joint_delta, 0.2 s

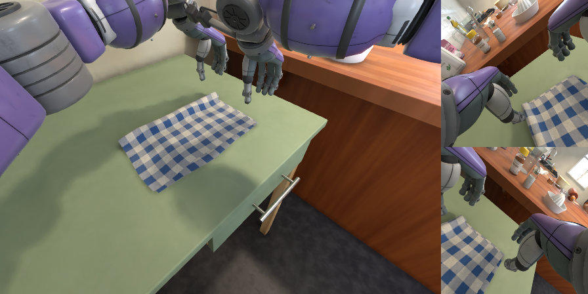R joints 139 13 -98 77 70 -91 95, 641 -32 896, -4 2 -100, 85 -53 -5, 46, tips 15 16 124, 21 77 126, 4 78 126, -12 78 122. L joints 130 14 -83 35 98 -66 -22, 739 87 896, -4 4 -100, -74 67 5, 47, tips 15 -16 125, 21 -77 126, 4 -77 125, -13 -78 122. Torso joints 266. Base. Head 6 46. Camera 207 8 1149, 69 7 -72, 10 -100 0

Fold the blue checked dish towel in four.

R485490496486489511501501t500499500i500500500m500501500r500500500 L489474504452502492465499t500500500i500500500m500500500r500499500 B500500500 E499500
